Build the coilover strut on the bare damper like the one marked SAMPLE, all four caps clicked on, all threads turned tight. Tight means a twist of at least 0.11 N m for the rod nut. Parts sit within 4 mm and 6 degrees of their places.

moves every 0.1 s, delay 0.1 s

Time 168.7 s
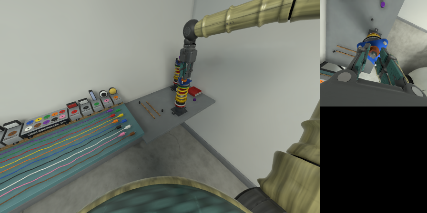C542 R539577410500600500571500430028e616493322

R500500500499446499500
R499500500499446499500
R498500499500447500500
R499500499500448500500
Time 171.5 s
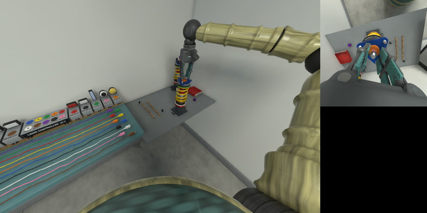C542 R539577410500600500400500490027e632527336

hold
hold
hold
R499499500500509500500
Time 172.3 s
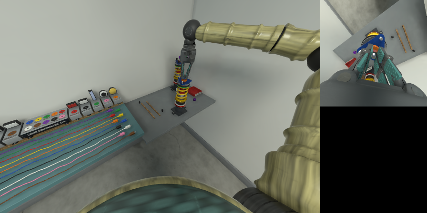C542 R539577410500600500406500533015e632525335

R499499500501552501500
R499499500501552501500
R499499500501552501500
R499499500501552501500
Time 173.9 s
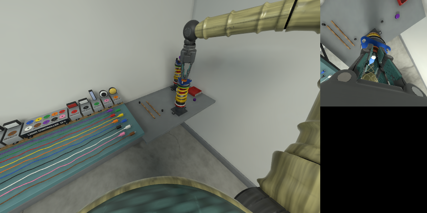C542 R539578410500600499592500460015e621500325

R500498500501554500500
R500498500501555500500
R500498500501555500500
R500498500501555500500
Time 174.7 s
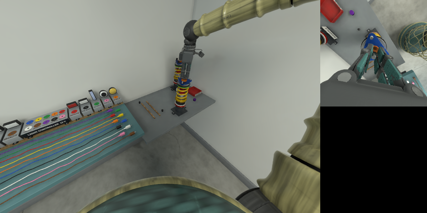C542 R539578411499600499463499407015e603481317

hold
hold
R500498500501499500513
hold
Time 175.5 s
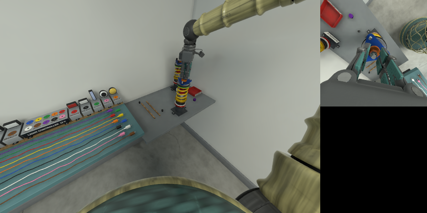C542 R539577410500600500460500408028e601479316

R499500500499465500500
R500501500499454499500
R500500500500448500500
R499500499500445500500
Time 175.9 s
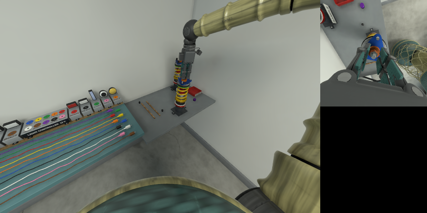C542 R539578410500600500516500401028e608485319

R500500499500445499500
R499500500499445499500
R499500500499446500500
R500500500500447500500
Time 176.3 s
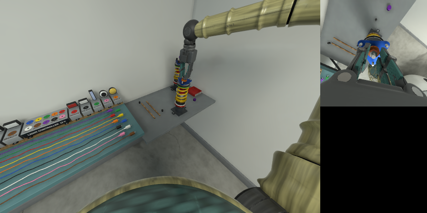C542 R539577410500600500584500446028e618495323

R500500500500447499500
R499500500499447499500
R499500500499448500500
R499500500500448500500
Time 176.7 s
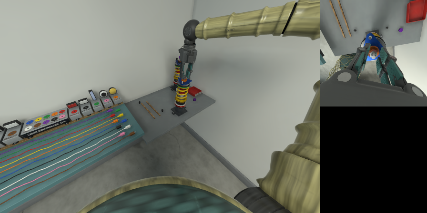C542 R539577411500600500597500524028e624504327

R500500499500448500500
R499500499500448499500
R499500500499448499500
R499500500499448499500
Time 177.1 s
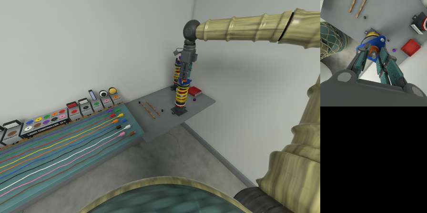C542 R539577410500600500550500587028e628512330

R499500500500448500500
R500500499500448500500
R500500499500448499500
R499500500500448499500
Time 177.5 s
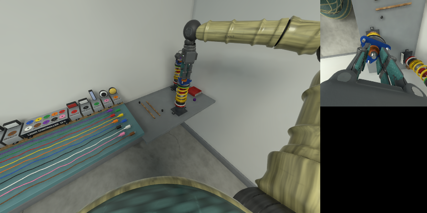C542 R539577410500600500473500596028e630518332

R499500500499447499500
R499500500499447499500
R499500500500448500500
R500500499500451500500
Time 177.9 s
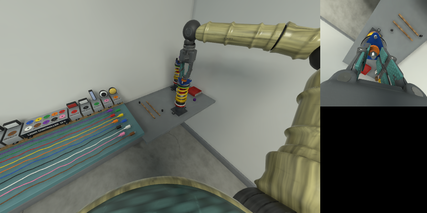C542 R539577411500600500412500547028e631523334

R500500499500456499500
R499499500500467499500
R499500500500484500500
hold
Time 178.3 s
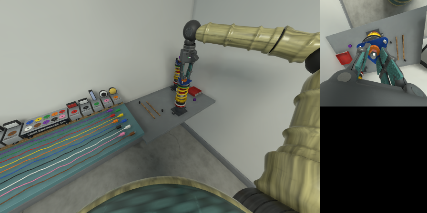C542 R539577410500600500400500491028e632527335

hold
hold
R499499500500500499472
hold
hold
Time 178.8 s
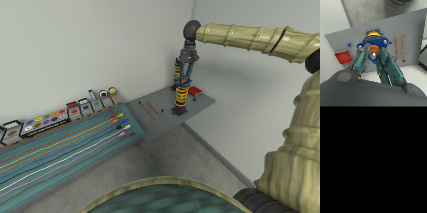C542 R539577410500600500401500490028e632527336

hold
hold
hold
R499500500500508500500e501502501
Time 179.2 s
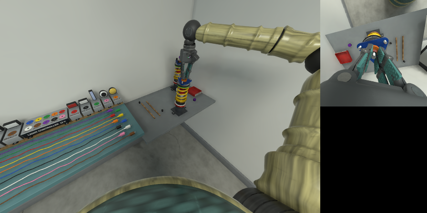C542 R539577410500600500401500490015e632527336

R499500500500524501500
R499500500500537501500
R499500500500545501500
R499500500500549501500
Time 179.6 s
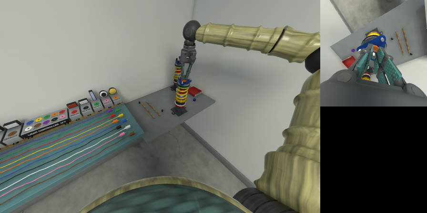C542 R539578411500600500403500523015e632526336

R499500500501550501500
R499500500501550501500
R499500500501551501500
R499500500501550501500
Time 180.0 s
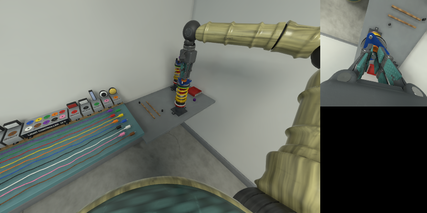C542 R539578411500600500445500584015e631521334

R499499500501551501500
R499499500501552500500
R499499500501553500500
R500499500501553501500
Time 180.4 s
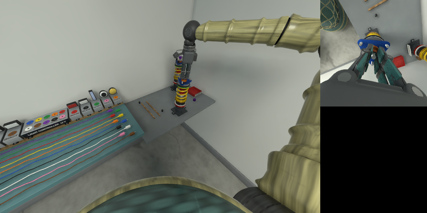C542 R539578410500600500511500599015e628515331

R500499500501553501500
R500499500501552500500
R499499500501552500500
R499499500501553500500
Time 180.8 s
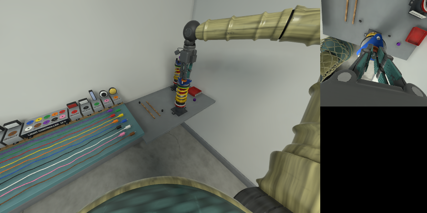C542 R539578410500600500585500553015e626508329

R500499500501553500500
R500499500501553500500
R500499500501554500500
R500499500501554500500
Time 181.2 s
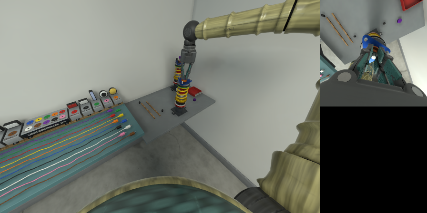C542 R539578410500600499597500475015e621500326

R500499500501552500500
R500499500501547500500
R500499500501536500500
R500499500500519500500
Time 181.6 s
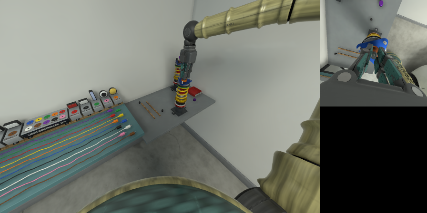C542 R539578410500600500558500419016e615491322

R500499500500507500500
hold
hold
R500499500500502500511
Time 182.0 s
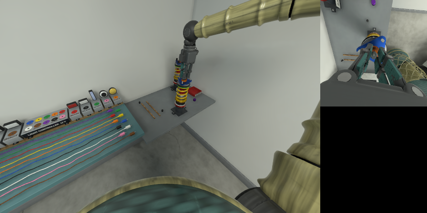C542 R539578410500600500539500408017e613490321

hold
hold
hold
R500495500
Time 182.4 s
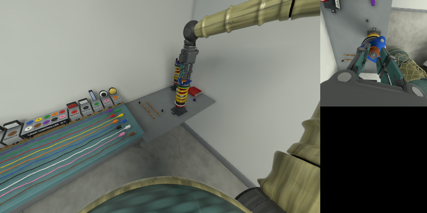C542 R539578411500600500537500407028e613490321

R501483501
R502475504
R504477508500499500500
R507485514499497501500
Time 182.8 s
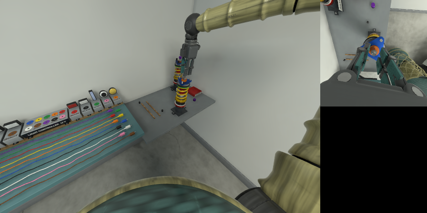C542 R540570412500600500537500407028e613488320

R510492519499496502500
R512496521499497502500
R512497519500497501500
R510501517500496501500
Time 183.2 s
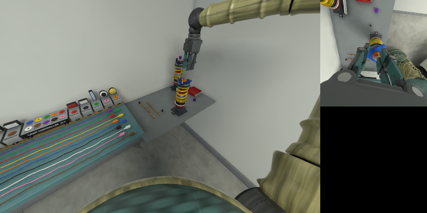C542 R545567420497600498542500409028e613491322

R509510516499496502500
R508523516499495502500
R508540515498493503500
R507551513498491503500
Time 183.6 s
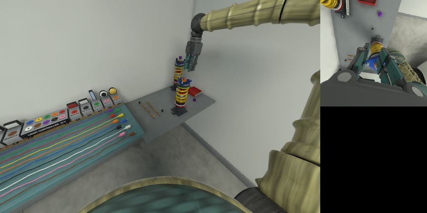C542 R549574428494600496549500413028e614496327

R506557511498491504500
R504559508498491504500
R504560507498491503500
R504559507498491503500
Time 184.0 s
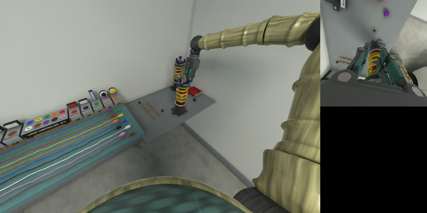C542 R551600432489599491561500421028e617510337

R503559507498491504500
R503557506498492503500
R502550504498495502500
R501539502499497501500
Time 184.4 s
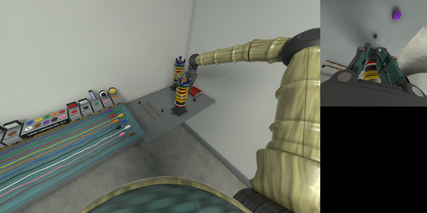C542 R553626435486598486570500429028e617524345

R501526501
R500514500
R499506499
hold
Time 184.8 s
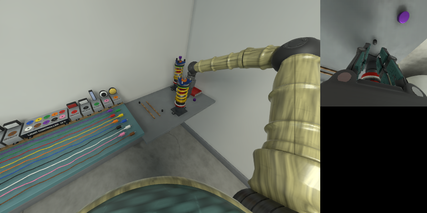C542 R553636436486598485571500430028e617531349

hold
hold
R498510498
R496521497
R496527497
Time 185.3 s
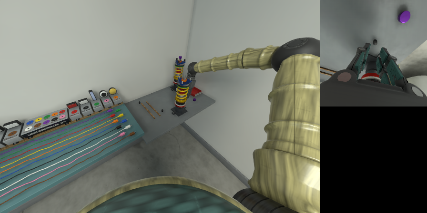C542 R553638435486598485571500430028e617531350

R497526498
R498519498
R499512499
hold
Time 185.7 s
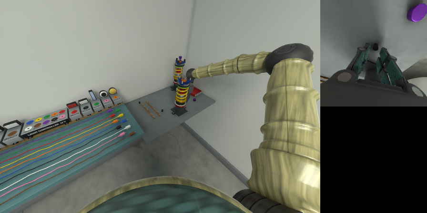C542 R552649434486598485571500430028e615536352

hold
hold
hold
R500500500500500500472
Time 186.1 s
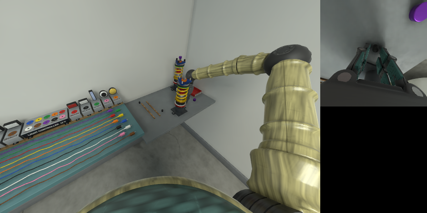C542 R552650434486598485571500430028e615536353

hold
hold
hold
R499497500
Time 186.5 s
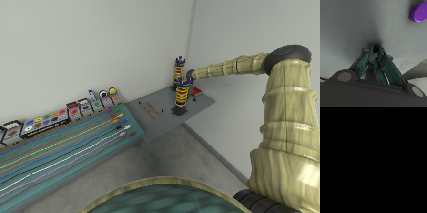C542 R552650434486598485571500430014e615537352

R499486500500499500500
R501473499
R505459496500497500500
R509451493500494500500
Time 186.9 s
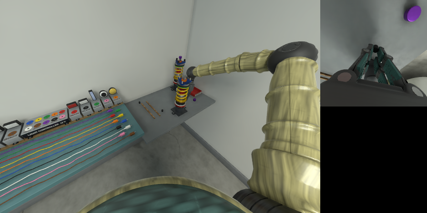C542 R553642434486598485572500431014e616534351

R514446490499492500500
R517445488499490500500
R517444488499489500500
R516444487499489499500
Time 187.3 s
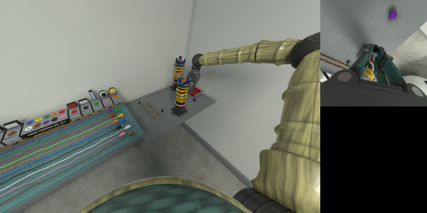C542 R558621430487598484580501439014e623525342

R513443486499489499500
R510443484499489499500
R505446483499489500500
R501452483499490500500
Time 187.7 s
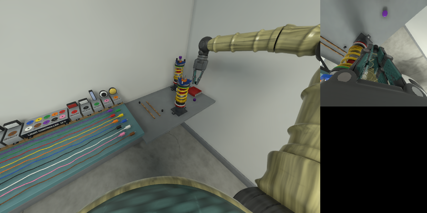C542 R564597424490598482589500453014e629517333

R498465486499492499500
R496476490499495499500
R494480490500496500500
R490477487500495500500
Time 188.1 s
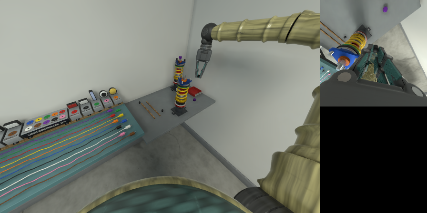C542 R564579418493598480594500465014e630512327

R481471480500492500500
R470468474499489500500
R459474471499488500500
R454484471500489500500
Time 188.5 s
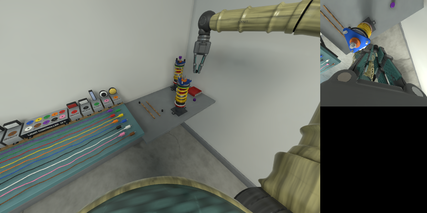C542 R554567408495598480598500478014e629506324

R455492475500490500500
R462500479499492500500
R475513487499495501500
R489523495
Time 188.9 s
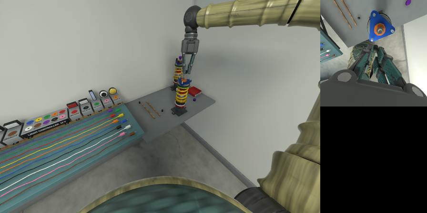C542 R536565398499598479600499492014e622500325

R497523499
R499516500
R499508499
hold
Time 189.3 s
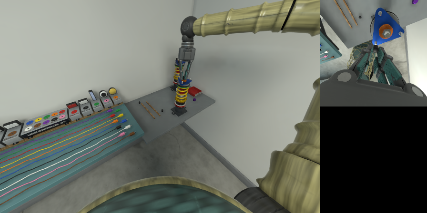C542 R534573397498598479600500493014e621502327

hold
R500500500
hold
hold
R500504500
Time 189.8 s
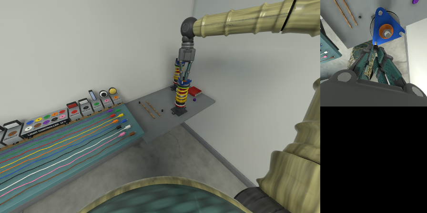C542 R534574397498598479600500493014e622502327

R500509500
R499509500
R499506500
R499503500
